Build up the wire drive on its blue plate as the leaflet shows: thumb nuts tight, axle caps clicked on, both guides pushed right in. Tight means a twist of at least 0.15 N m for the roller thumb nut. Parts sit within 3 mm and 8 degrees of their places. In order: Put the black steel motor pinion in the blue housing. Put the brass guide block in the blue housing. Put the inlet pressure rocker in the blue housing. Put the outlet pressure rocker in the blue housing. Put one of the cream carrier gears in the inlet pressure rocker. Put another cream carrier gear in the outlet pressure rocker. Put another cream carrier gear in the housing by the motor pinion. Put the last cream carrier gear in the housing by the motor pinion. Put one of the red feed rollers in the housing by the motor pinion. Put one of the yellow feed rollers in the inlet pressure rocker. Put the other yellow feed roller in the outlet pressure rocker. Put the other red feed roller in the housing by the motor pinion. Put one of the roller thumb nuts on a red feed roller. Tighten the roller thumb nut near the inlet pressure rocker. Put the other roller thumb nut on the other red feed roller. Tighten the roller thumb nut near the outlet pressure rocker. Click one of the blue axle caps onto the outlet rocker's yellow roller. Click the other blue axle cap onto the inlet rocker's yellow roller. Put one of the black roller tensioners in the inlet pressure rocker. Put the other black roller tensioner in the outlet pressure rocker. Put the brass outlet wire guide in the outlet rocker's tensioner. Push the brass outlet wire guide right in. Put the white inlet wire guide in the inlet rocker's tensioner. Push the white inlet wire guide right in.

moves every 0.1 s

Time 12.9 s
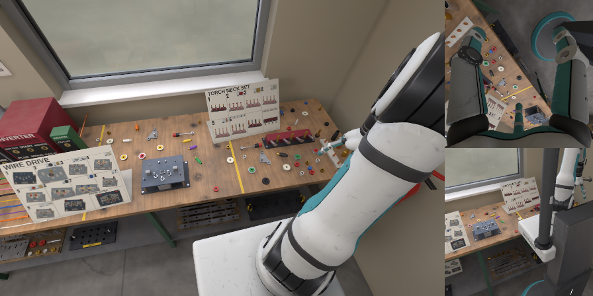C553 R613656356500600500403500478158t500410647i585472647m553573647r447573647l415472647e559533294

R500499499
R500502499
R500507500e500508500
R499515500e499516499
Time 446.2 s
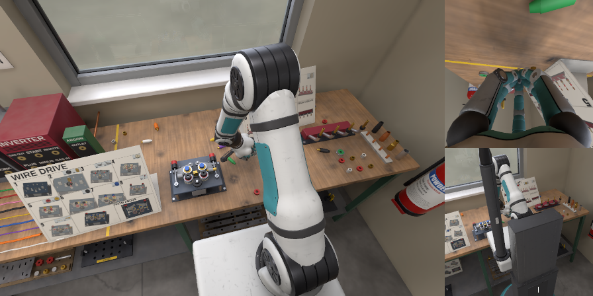C553 R535693393551581528531452582003t500491647i509497647m506508647r494508647l491497648e519552330

R502500500
hold
R502500499
hold
Ri490504494r507491494l513503492
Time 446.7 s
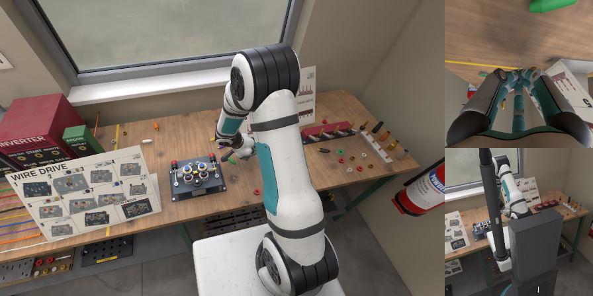C553 R536693393551581528531453582003t500491647i510497647m506508646r494508647l491497647e520553330

hold
R504503501
R508509503
R511514505
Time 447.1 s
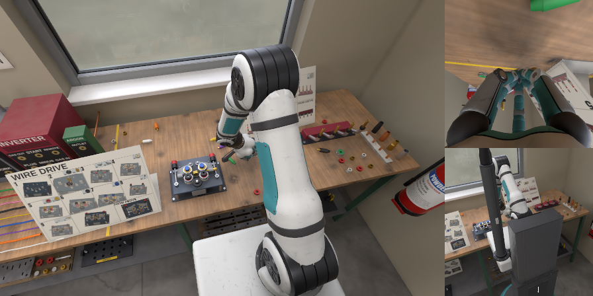C553 R537694394551581528531453582003t500491647i510497647m506508647r494508647l491497647e520554332

R512517506500500501500
R511516505
R509513503
R507508502500500500500t500503498i495502497m497496498r503495497l507501496
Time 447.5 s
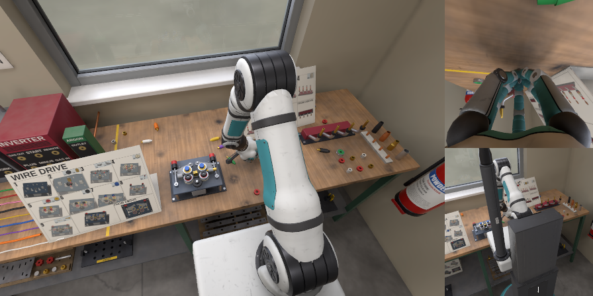C553 R542703396551582527532453582003t500491647i510497647m506508647r494508647l491497647e522559337

Rt500499500i499500500m500499500r500499500l500500501
Ri501500500m500501500r500501500l499500500
Rm500501500r500501500
Rt500499500i501500499m501501499r500501499l500500499
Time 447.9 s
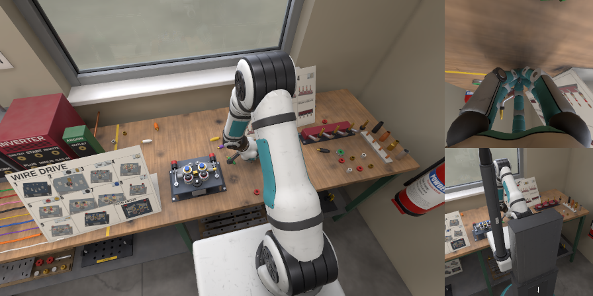C553 R542703397551582527532453582007t500489647i511496648m507510647r494509648l490497648e522560338

Ri501500499r499501499l499500499
Rt500495499i505498499m503504499r497504499l495498499
Rt500494500i506498500m504505500r496505499l492497499
Rt500495500i504499500m502503501l495498500
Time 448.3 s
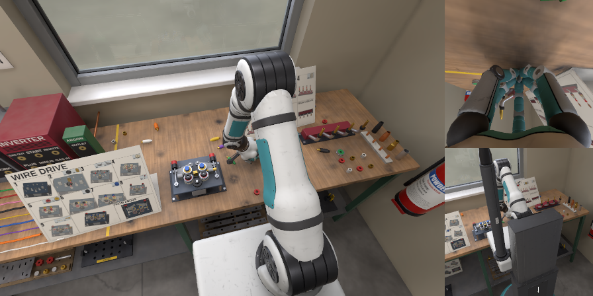C553 R542703397551582527532453582014t500485646i515495647m509513646r491512647l486496647e522560338

Rr498502500l497499500
R500501499
R500503499
R500504499m500500499
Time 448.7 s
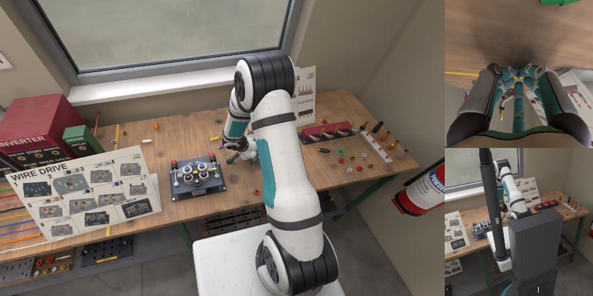C553 R542704397551582527531453583019t500483647i516495647m510514647r490514647l483495647e522560338

R499504499
Rt500497500i503499500m502503500r498502500l497499500
R501501498t500493500i506498500m504506500r496505500l494498500
Rt500492500i508497500m505507500r495507500l492497500
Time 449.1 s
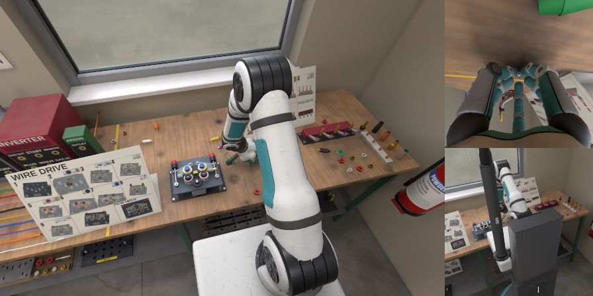C553 R542705397551582527532453582022t500481647i518494647m511515647r489515646l482494647e521561339

Ri506498500l494498500
Rt500494501r498503500
Rt500494501i503499500
hold
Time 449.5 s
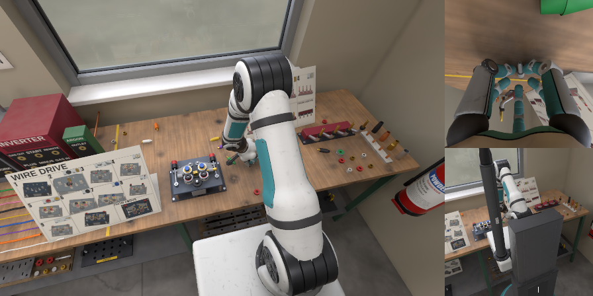C553 R542705397551582527532453582034t500477645i523493646m515521646r485521646l475492647e521561339

Rt500494502i503499501
Rt500494502
Rt500493503i503499501
hold
R501493499t500498501i498500500m498497499r502497499l504501499
R501481499t500503499i493502497m495493496r505493496l508503496
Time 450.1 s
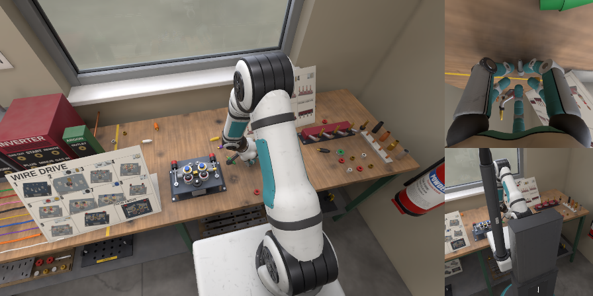C553 R542703396551582527532453583035t500473646i524492646m515520646r485520646l477492646e521560338

R501473500499500502500t500507497i490503496m494492496r506493496l509503496
R502471500498500505500r504495497
R505479500495501508500t500499502i503499503m502503503r498504503l496499503
R506492501493500512500t500497502i504499503m503504503r497504503l496499503
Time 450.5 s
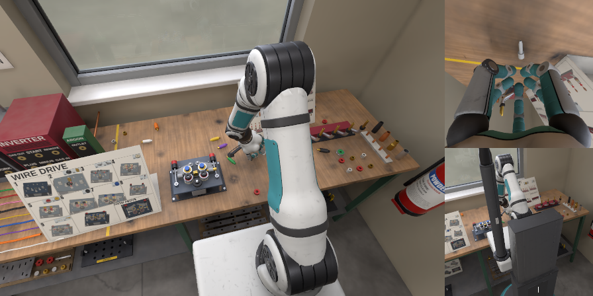C553 R542694397545586524535459584022t500479644i517494644m510514643r489515643l483495644e526552331

R507501503492500515500t500501500i498501500m499499500r501499500l502500500
R507503503491500516500t500499501i502499501m501502501r499501501l498499501
R506502503491500516500i503499501m502502501r498502501l497499501
R506503502492500516500t500499501
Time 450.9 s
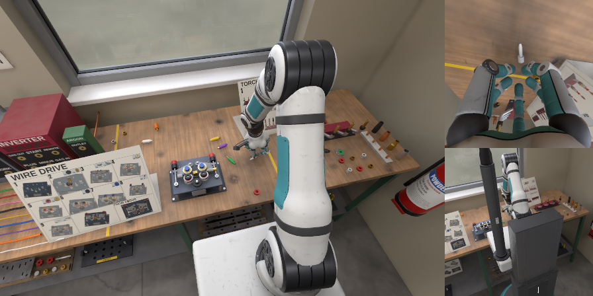C553 R544695398521597510543481588029t500476647i521493646m513518646r487518646l479493646e534551331

R506504502492500516500
R505504501491500516500
R503502501493500513500
hold
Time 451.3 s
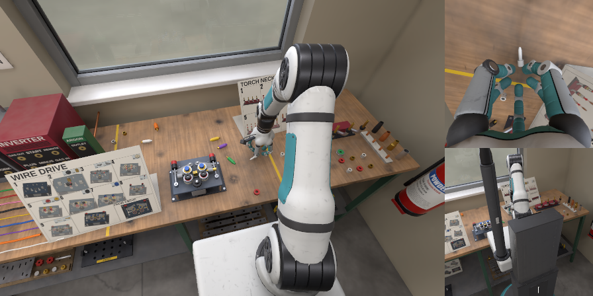C553 R545697398502600500545499589031t500477646i522493646m514518646r486519646l478493646e542554335

R500500499500499502500
hold
R501499499500500500500
R500503499
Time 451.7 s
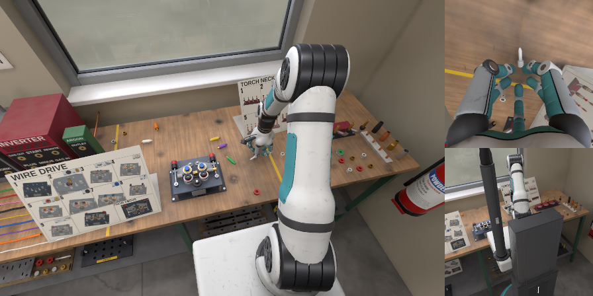C553 R545697398500600500545500589031t500477646i522493646m514518646r486519646l478493646e542554335

R498509500500498500500
R497515500500496500500
R497519500500495500500
R497519499
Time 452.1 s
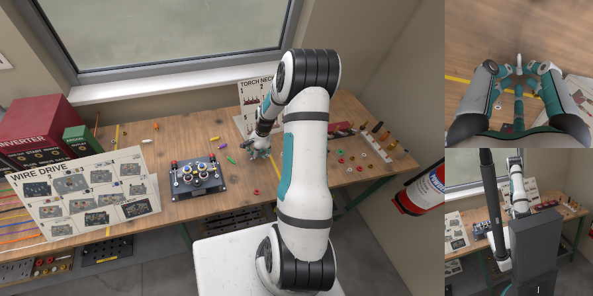C553 R544704399500600500540500592031t500477646i522493646m514518646r486519646l478493646e542558338

R499515499500498500500
R500509499
hold
hold
Rt500501500i499500500m499500500r501500500l501500500
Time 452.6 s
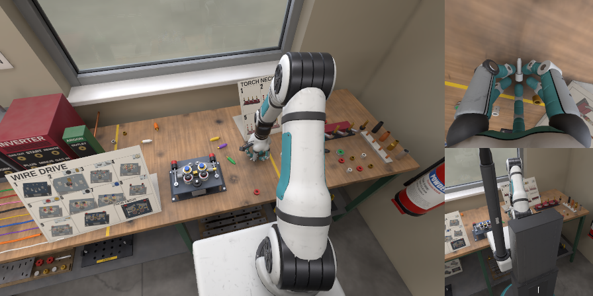C553 R543708399500600500538500592030t500477646i522493646m514518646r486519646l478493646e542561341

Rt500504500i496501500m497497500r502497500l504501500
hold
Rt500504500i496501500m498497500r502497500l504501500
Rt500504500i496502500m498496500r503497500l504502500
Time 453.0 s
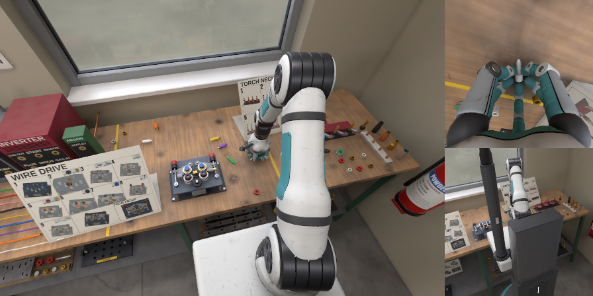C553 R543708399500600500538500592023t500481646i518494646m511516646r488516646l482494646e542561341

Rt500504500i496501500m498497500r503497500l504502500
Rt500499500i501500500m497497500r503496500l504502500
Ri501499500m497496500r502496500l505501500
Rr502496500l505501500
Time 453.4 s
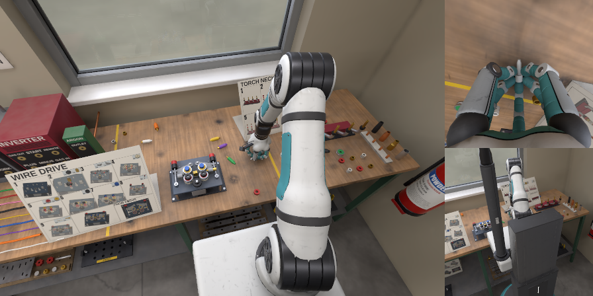C553 R543708399500600500538500592017t500482646i518495646m509512646r491513646l486496647e542561341

Rr503496500l503501500
R500501499m500501500r503496500l500500499
Rr503496500l499500499
Rt500501500i498500500m498498499r501499499l503501499
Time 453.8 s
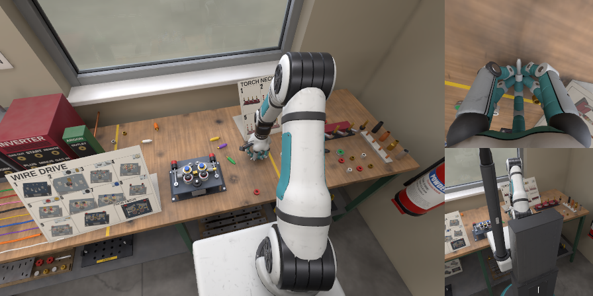C553 R543708399500600500538500592014t500481647i518494647m509512647r493509647l486495647e541561341

Rt500510495i485505492m490487491r509489491l516506491
Rt500520488i473509481m483477480r516479479l528510480
Rt500525484i467511474m479472472r520472471l534512471
Rt500523485r519473472
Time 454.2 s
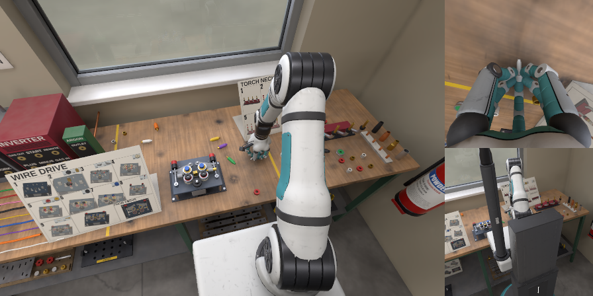C553 R543708399500600500538500592009t500484645i516495645m508509646r495507645l489496646e542561341

Rl532512472
hold
hold
R501487499i469509476m479473473
R500474499
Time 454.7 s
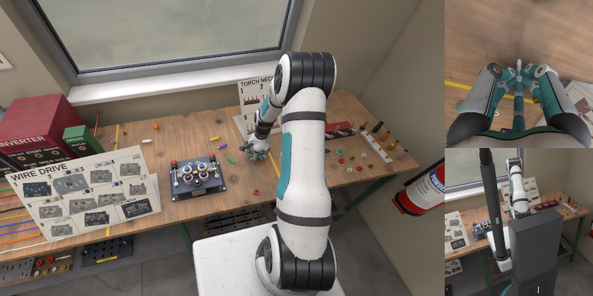C553 R543707398500600499538501592009t500484645i516496645m508509646r494507645l489496646e542560340

R496466498500495500500
R491466496498489500500
R479472493496481500500m478474473r519474473l532513472
R468480490495474500500
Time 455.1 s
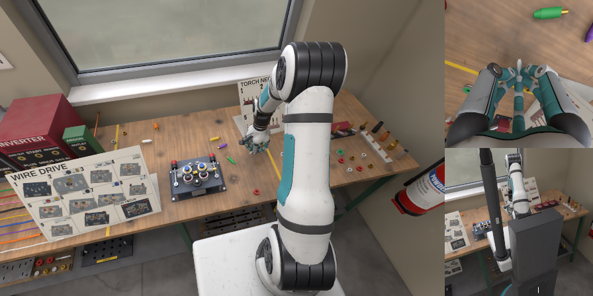C553 R538692397500600497522503597009t500484645i516496645m508509646r494507645l489496646e539552333

R460485488494469500500
R456488486493466501500
R454489486493466502500
R454489487493466503500l532514471
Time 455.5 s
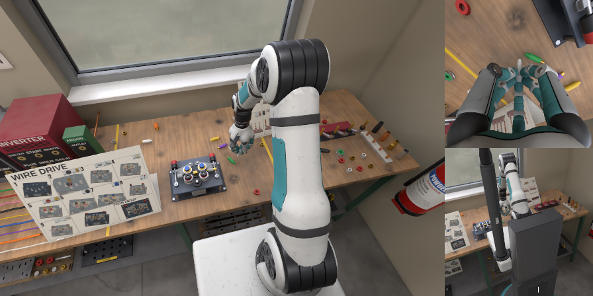C553 R522687392503599489479511597009t500484645i516496645m508510646r494507645l489496646e529550330

R455490486492466504500
R455491485492466505500
R455491486492467506500
R455490486492467506500
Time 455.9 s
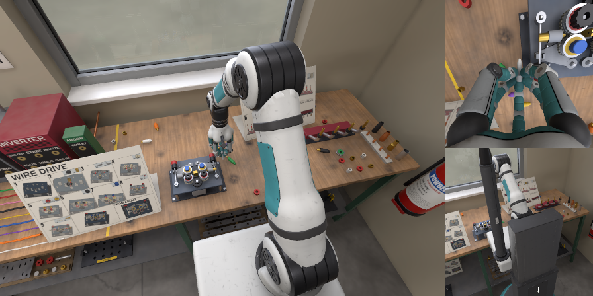C553 R499682385505598479428518567009t500484645i516496645m508510646r494507645l489496646e520551328

R455491486492467507500
R455491486491467508500
R456490486491467509500i469508476r519474474l532515471
R456490486491468510500
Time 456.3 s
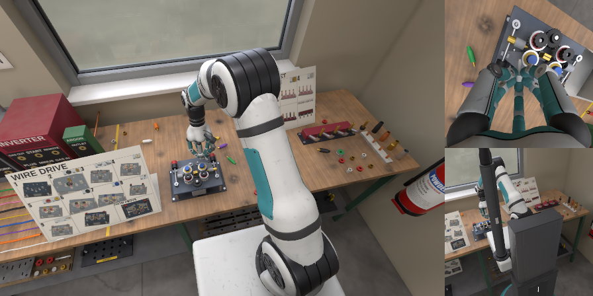C553 R478678379508595470403514520009t500484645i516496645m508510646r495508645l489496646e510554328

R455491486491468510500
R455492485491468511500
R456494484490468512500
R457497482490469513500m477474472l532516471
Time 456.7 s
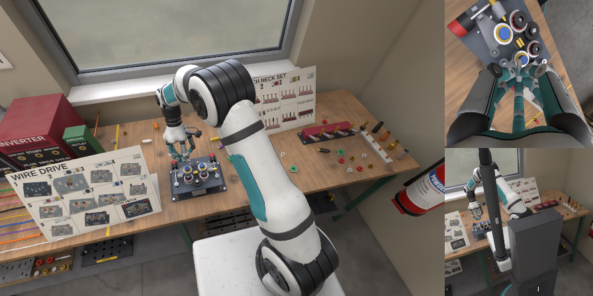C553 R458675373510591461405498470009t500484645i516495645m508510646r495508645l489496646e500560328

R461505479490470513500
R467513477491472513500
R480518480492477511500
R493518484494483509500
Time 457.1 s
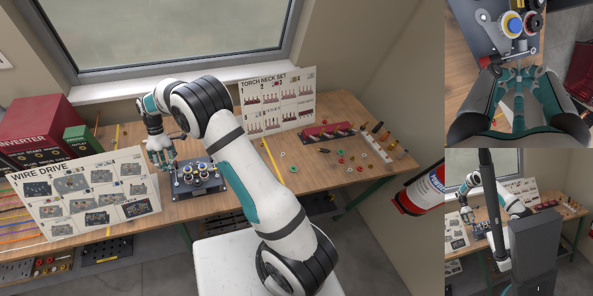C553 R444680364513587453428476435009t500484645i516495645m507510646r495508645l489496646e492568328

R500510491497492506500
R502502497499498502500
hold
Rt500521486r518475475l532516470
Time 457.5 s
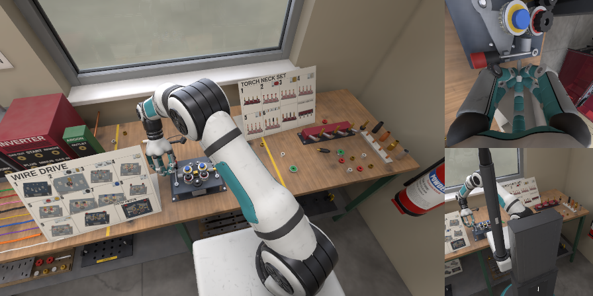C553 R443683361512587451434470431009t500484645i516495645m507510646r495508645l489496646e490570329

R501500499
R503502495
R506505491501501500500
R506505489
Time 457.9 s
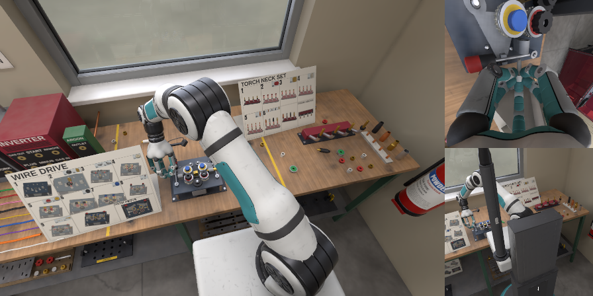C553 R444685359512587452433471431009t500484645i515495645m507510646r494508645l489496646e491569328

R505504490500501499500
R504503494
R502501498500500500500
hold
hold
